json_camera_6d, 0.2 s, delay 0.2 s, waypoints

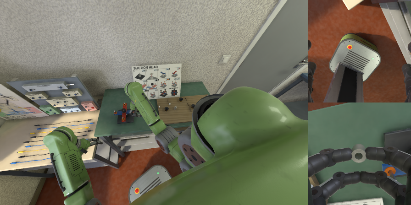R -106 86 746, 1 62 79, -100 -3 3, 12, tips 18 -14 130, 18 13 130, -18 6 130, -18 -6 130. L -387 303 619, 0 62 78, 44 -70 56, 126, tips 18 74 147, 18 -74 147, -18 -74 147, -18 74 147. Base. Head -35 52. Camera 744, 0 -62 -78
{"right": {"position": [-0.106, 0.086, 0.746], "rotation": [-0.043, 0.785, -0.618, -0.999, -0.028, 0.035], "gripper": 0.012, "thumb": [0.018, -0.014, 0.130], "index": [0.018, 0.013, 0.130], "middle": [-0.018, 0.006, 0.130], "ring": [-0.018, -0.006, 0.130]}, "left": {"position": [-0.387, 0.303, 0.619], "rotation": [-0.896, -0.349, 0.275, 0.445, -0.702, 0.556], "gripper": 0.126, "thumb": [0.018, 0.074, 0.147], "index": [0.018, -0.074, 0.147], "middle": [-0.018, -0.074, 0.147], "ring": [-0.018, 0.074, 0.147]}, "base": [0.000, 0.000, 0.000], "head": [-0.610, 0.901]}

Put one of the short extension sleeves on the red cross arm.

{"right": {"position": [-0.200, 0.083, 0.736], "rotation": [-0.085, 0.782, -0.617, -0.996, -0.067, 0.053], "gripper": 0.000, "thumb": [0.018, -0.010, 0.128], "index": [0.018, 0.004, 0.126], "middle": [-0.018, -0.003, 0.125], "ring": [-0.018, 0.003, 0.125]}, "left": {"position": [-0.387, 0.303, 0.619], "rotation": [-0.896, -0.349, 0.275, 0.445, -0.700, 0.558], "gripper": 0.126, "thumb": [0.018, 0.074, 0.147], "index": [0.018, -0.074, 0.147], "middle": [-0.018, -0.074, 0.147], "ring": [-0.018, 0.074, 0.147]}, "base": [0.000, 0.000, 0.000], "head": [-0.609, 0.901]}
